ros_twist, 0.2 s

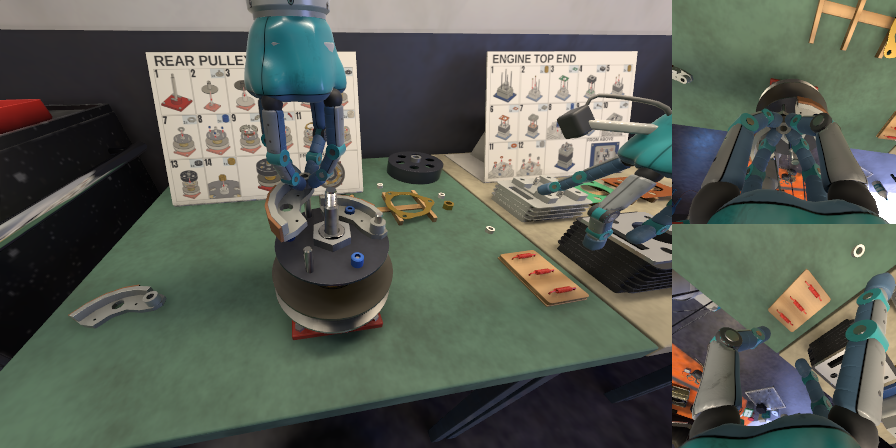R 294 -350 109, -4 1 -100, 1 -100 -1, 43, tips 0 -29 123, 94 0 110, 0 28 123, -96 0 108. L 391 -17 162, -1 0 -100, 82 -58 -1, 9, tips 0 11 122, 12 0 122, 0 -12 123, -11 0 123. Base. Head -9 38. Camera 162 -14 271, 78 -13 -62, -16 -99 0

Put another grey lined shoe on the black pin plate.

right_twist: {linear: {x: 0.000, y: 0.000, z: 0.000}, angular: {x: 0.00, y: 0.00, z: 0.00}}
right_gripper: {position: 0.044}
right_thumb: {thumb_x: 0.000, thumb_y: 0.000, thumb_z: 0.000}
right_index: {index_x: 0.000, index_y: 0.000, index_z: 0.000}
right_middle: {middle_x: 0.000, middle_y: 0.000, middle_z: 0.000}
right_ring: {ring_x: 0.000, ring_y: 0.000, ring_z: 0.000}
left_twist: {linear: {x: -0.001, y: -0.001, z: -0.006}, angular: {x: 0.00, y: -0.03, z: 0.02}}
left_gripper: {position: 0.000}
left_thumb: {thumb_x: 0.000, thumb_y: 0.000, thumb_z: 0.000}
left_index: {index_x: 0.000, index_y: 0.000, index_z: 0.000}
left_middle: {middle_x: 0.000, middle_y: 0.000, middle_z: 0.000}
left_ring: {ring_x: 0.000, ring_y: 0.000, ring_z: 0.000}
cmd_vel: {linear: {x: 0.000, y: 0.000}, angular: {z: 0.00}}
head: {pan: 0.00, tilt: 0.00}
